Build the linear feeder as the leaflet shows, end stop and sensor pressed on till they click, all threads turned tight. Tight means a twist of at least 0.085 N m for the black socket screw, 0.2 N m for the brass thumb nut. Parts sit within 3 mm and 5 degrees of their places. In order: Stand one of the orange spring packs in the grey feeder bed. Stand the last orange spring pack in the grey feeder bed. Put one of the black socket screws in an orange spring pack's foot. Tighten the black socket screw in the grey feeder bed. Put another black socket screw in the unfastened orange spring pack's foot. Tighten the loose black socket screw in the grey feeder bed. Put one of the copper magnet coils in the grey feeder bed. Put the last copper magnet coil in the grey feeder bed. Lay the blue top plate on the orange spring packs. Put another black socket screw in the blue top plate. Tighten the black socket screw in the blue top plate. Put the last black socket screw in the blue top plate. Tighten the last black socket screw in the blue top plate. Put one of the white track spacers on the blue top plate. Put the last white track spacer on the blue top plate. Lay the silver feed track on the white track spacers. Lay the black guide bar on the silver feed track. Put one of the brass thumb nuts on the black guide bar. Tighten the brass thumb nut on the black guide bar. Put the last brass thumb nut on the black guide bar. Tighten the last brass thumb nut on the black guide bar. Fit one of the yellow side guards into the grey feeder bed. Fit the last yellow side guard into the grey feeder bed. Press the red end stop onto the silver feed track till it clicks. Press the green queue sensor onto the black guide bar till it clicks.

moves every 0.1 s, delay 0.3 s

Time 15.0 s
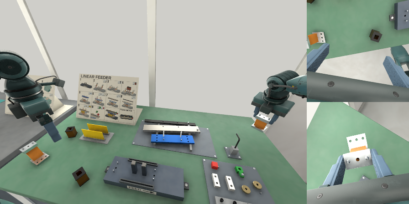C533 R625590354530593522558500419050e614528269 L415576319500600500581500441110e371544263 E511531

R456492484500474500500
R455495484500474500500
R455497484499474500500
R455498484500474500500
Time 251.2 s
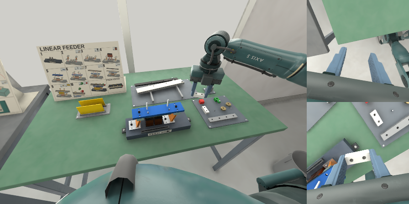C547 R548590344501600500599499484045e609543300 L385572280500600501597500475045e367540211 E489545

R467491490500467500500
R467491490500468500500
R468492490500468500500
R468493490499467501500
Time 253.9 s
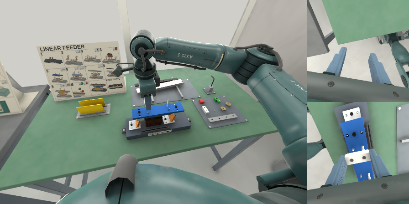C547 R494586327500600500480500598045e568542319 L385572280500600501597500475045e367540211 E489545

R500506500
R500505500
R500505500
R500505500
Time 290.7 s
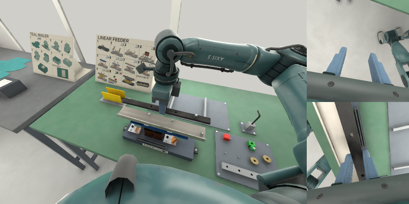C547 R510583318500600500531500595021e584541315 L385571280500600501597500475045e367540211 E489545

R506506507
hold
hold
R500500500501500500500
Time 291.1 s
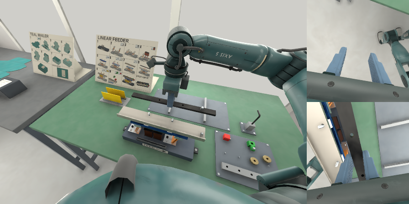C547 R517584325500600499531500595021e590541312 L385571280500600501597500475045e367540211 E489545

hold
hold
R497496497
R493493492
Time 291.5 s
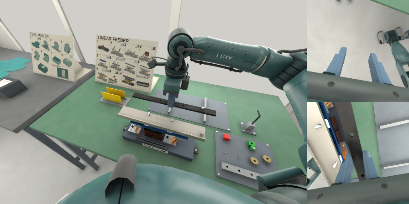C547 R517585326500600500532500595021e591542312 L385571280500600501597500475045e367540211 E489545

R485494484
R479497477499500500500
R480502477
R483506481
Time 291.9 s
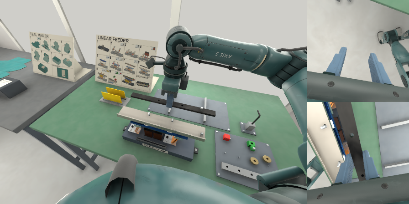C547 R515583323500600501532499595021e590541313 L385571280500600501597500475045e367540211 E489545

R490508489
R495507495
R498504498
hold
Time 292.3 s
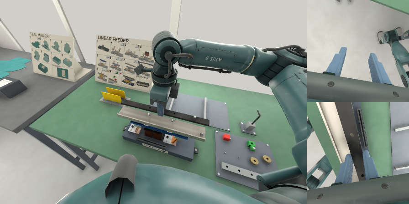C547 R507584314500600500532500595021e582541316 L385571280500600501597500475045e367540211 E489545

hold
R501500500
R501502500
R500504500
R500504500
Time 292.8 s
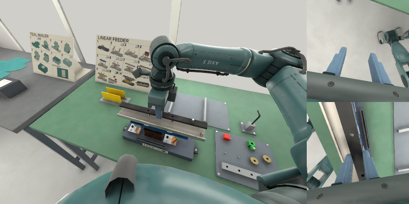C547 R506586313500600500532501595021e581542316 L385571280500600501597500475045e367540211 E489545

R500504500
R499506500
R499507501
R499505501
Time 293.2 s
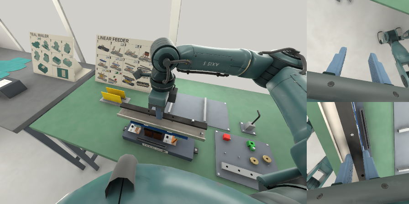C547 R507587314500600500532500595021e581543316 L385571280500600501597500475045e367540211 E489545

R499504501
R499503501
R499503501
R499503501
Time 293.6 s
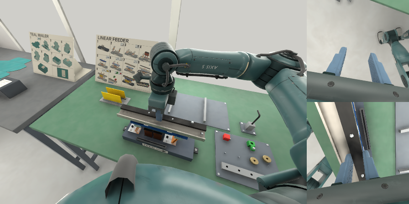C547 R507589313500600499532501595021e581544316 L385571280500600501597500475045e367540211 E489545

R499503501500500500500
hold
R500500500500500500500
hold
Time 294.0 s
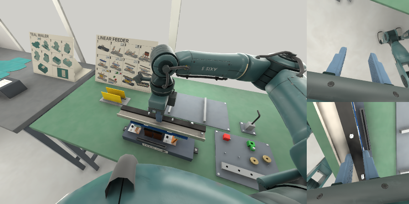C547 R506591314500600499532501595021e582545316 L385571280500600501597500475045e366540211 E489545

hold
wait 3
R499500501500500500510
R499500501500500499509
hold
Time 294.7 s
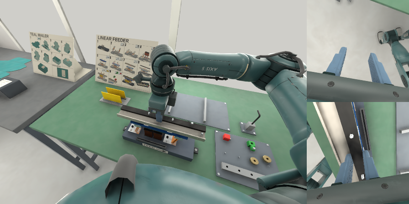C547 R507591313500600499532501595021e582545316 L385571280500600501597500475045e367540211 E489545

hold
hold
R501496500
R501489500
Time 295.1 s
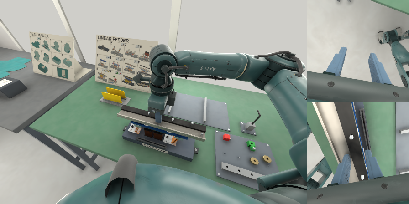C547 R506591314501600499532501595030e581544316 L385571280500600501597500475045e367540211 E489545

R507484503500504500500
R517481507500510500500
R529486512500516500500
R538494516501521500508
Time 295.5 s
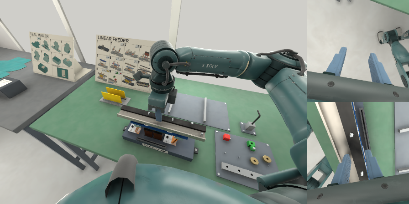C547 R507587314500600499532500595030e581543316 L385571280500600501597500475045e367540211 E489545

R543502517500524500500
R545508517500525500500
R545512516500524500500
R544515515500524499500
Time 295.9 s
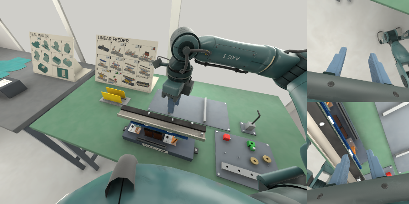C547 R521583320500600500557500582038e592541311 L385571280500600501597500475045e367540211 E489545

R543519516500524499500
R542523515500523499500
R539525514501521500500
R535528513501519500500
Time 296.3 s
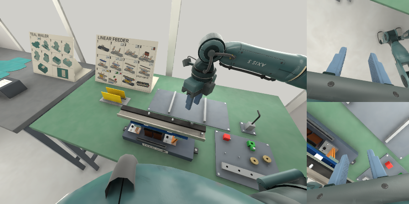C547 R541589327500600499583500556038e608544300 L385571280500600501597500475045e367540211 E489545

R527528510500514499500
R518527507500510499500
R510521504500506500500
R505515501
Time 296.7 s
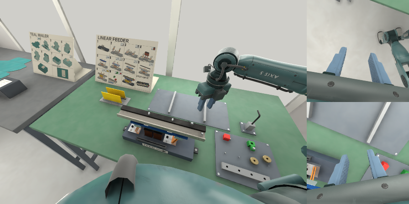C547 R557600333500600499596500527038e618547290 L385571280500600501597500475045e367540211 E489545

R501508500
R500503500
hold
hold
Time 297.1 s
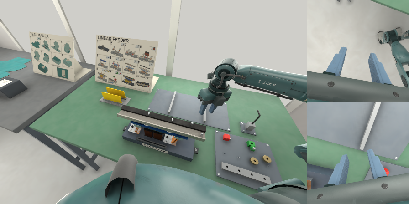C547 R561609334500600499598500520038e619549287 L385571280500600501597500475045e367540211 E489545

B500500499
B500502491
B499504478
B498507464
B498509452
B498511442
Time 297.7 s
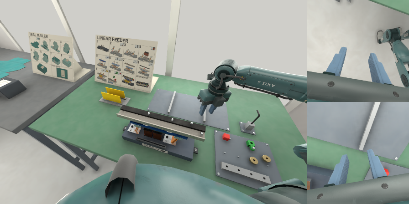C547 R561609334500600499598500521038e619549287 L385571280500600501597500475045e367540211 E489545

B498512434
B498513430
B497514429
B497514430
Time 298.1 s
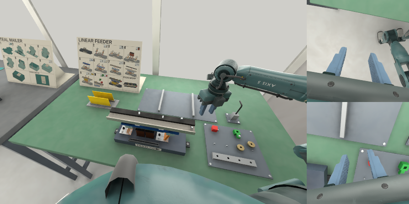C547 R561609334500600499598500521038e619549287 L385571280500600501597500475045e367540211 E489545

B498512434
B498511442
B498509452
B499507465
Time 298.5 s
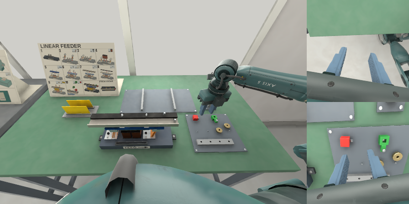C547 R561609335500600499598500521038e619549287 L385571280500600501597500475045e367540211 E489545

B500504478
hold
hold
hold
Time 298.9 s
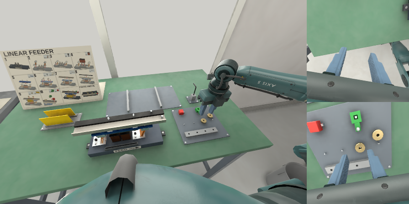C547 R561609335500600500598500521038e619549287 L385571280500600501597500475045e367540212 E489545

hold
hold
R500505500
R500512501
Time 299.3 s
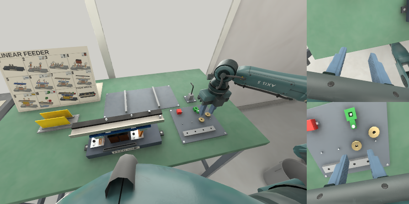C547 R561609335500600499598500521038e619549287 L385571280500600501597500475045e367540211 E489545

R500518501
R499521501
R499517501501500500500
R500510500
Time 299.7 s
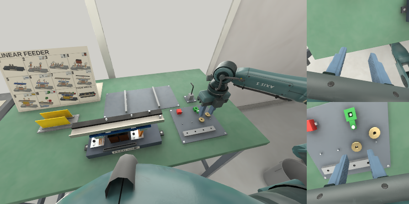C547 R561611335500600499598500521038e619550287 L385571280500600501597500475045e367540211 E489545

R501505500
hold
R500500500
hold
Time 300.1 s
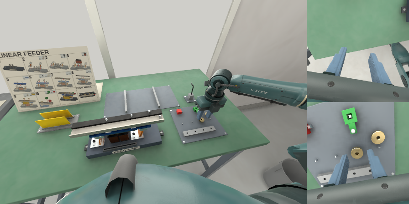C547 R561618335500600500598500521038e619552288 L385571280500600501597500475045e367540211 E489545

R499500500
R499505500
R498510500
R498511500
R500510500
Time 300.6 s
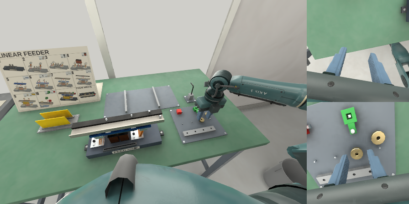C547 R561619335500600500598500521038e619552288 L385571280500600501597500475045e367540211 E489545

hold
R500502500
hold
R500500500500500500477
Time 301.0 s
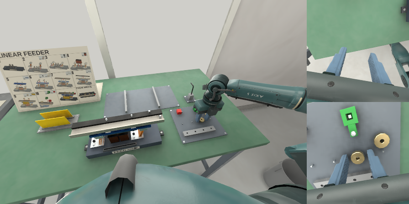C547 R560624335500600500598500521038e618554288 L385571280500600501597500475045e367540211 E489545

hold
hold
hold
hold
hold
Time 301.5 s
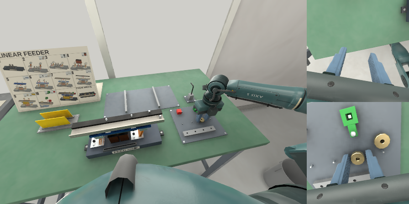C547 R560624335500600500598500521027e618554288 L385571280500600501597500475045e367540211 E489545

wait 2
R500494500
R499486500
R498476499500498500500
R495468499500495500500
R488461497499489500500
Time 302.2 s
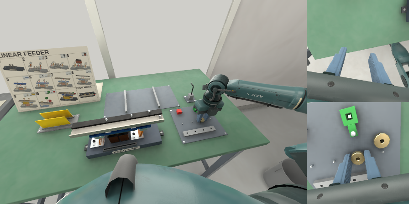C547 R560623335500600500598500521026e618554288 L385571280500600501597500475045e367540211 E489545

R480459495499483500500
R473462495500477500500
R470468494500474500500e485491519
R468474494500472500500e483491520
